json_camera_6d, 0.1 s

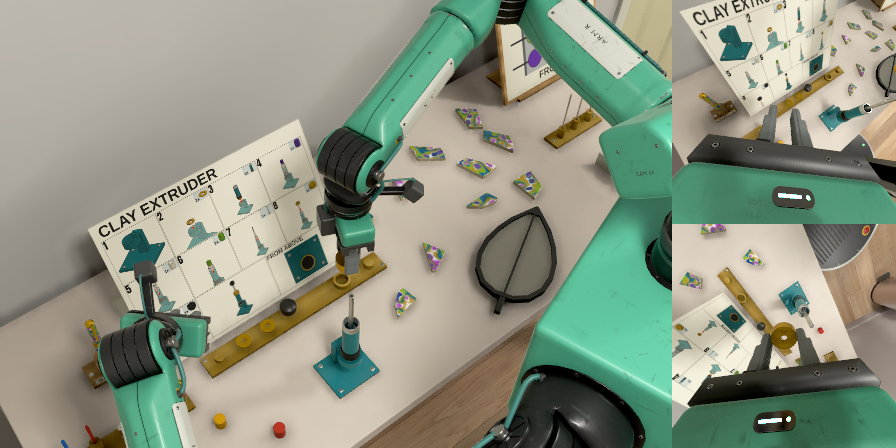R 18 48 1220, -1 64 77, 25 75 -61, 36. L -220 138 1161, 9 -9 99, 99 8 -8, 20. Base. Camera 2044, 0 -63 -78
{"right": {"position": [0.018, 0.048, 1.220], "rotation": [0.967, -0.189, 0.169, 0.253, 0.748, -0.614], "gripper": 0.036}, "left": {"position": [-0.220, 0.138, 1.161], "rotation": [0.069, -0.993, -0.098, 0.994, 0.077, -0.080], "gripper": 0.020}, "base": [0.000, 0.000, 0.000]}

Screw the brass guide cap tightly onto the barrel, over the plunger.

{"right": {"position": [0.019, 0.056, 1.215], "rotation": [0.968, -0.188, 0.169, 0.252, 0.747, -0.614], "gripper": 0.029}, "left": {"position": [-0.220, 0.138, 1.161], "rotation": [0.070, -0.993, -0.097, 0.994, 0.077, -0.079], "gripper": 0.020}, "base": [0.000, 0.000, 0.000]}
